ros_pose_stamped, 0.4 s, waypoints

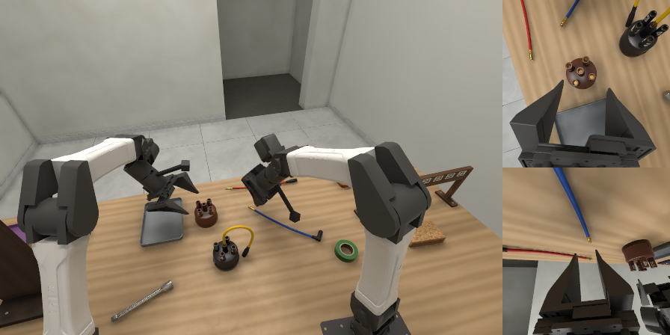R 437 -119 59, 42 36 -83, -67 75 -1, 31. L 436 97 97, -11 -54 -84, -92 38 -12, 75. Camera -76 -12 654, 75 -11 -65, -15 -99 0
right_pose: {position: {x: 0.4375, y: -0.1195, z: 0.0588}, orientation: {x: -0.343, y: 0.894, z: 0.098, w: 0.271}}
right_gripper: {position: 0.0315}
left_pose: {position: {x: 0.4357, y: 0.0972, z: 0.0972}, orientation: {x: 0.520, y: -0.805, z: 0.205, w: 0.200}}
left_gripper: {position: 0.0750}

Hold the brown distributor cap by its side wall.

right_pose: {position: {x: 0.4375, y: -0.1195, z: 0.0590}, orientation: {x: -0.343, y: 0.894, z: 0.098, w: 0.271}}
left_pose: {position: {x: 0.4406, y: 0.0738, z: 0.0945}, orientation: {x: 0.582, y: -0.745, z: 0.209, w: 0.252}}
